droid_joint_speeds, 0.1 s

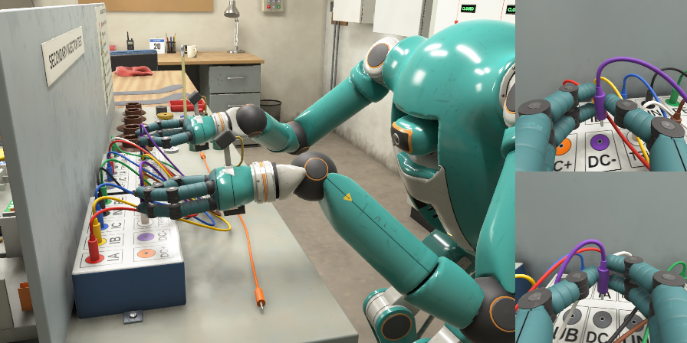R joints 57 39 -26 114 -13 -57 142, 678 -144 920, 99 11 -9, 12 -99 5, 4, tips 0 -9 144, 12 11 145, -12 12 146. L joints 51 34 -12 117 -4 -53 124, 675 191 932, 99 -11 -9, -12 -99 -7, 5, tips 0 11 145, 12 -12 147, -12 -11 147. Torso joints 365. Base. Camera 667 805 1189, -22 -91 -34, -97 23 1

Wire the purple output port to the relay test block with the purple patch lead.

[-0.12, -0.09, -0.01, -0.10, -0.17, 0.15, 0.04, 1.00, 0.000, 0.000, 0.000, 0.000, 0.000, 0.000, 0.000, 0.000, 0.000, -0.10, -0.07, -0.01, -0.07, -0.10, 0.14, 0.01, 1.00, 0.000, 0.000, 0.000, 0.000, 0.000, 0.000, 0.000, 0.000, 0.000, 0.000, 0.000, 0.000, 0.00]
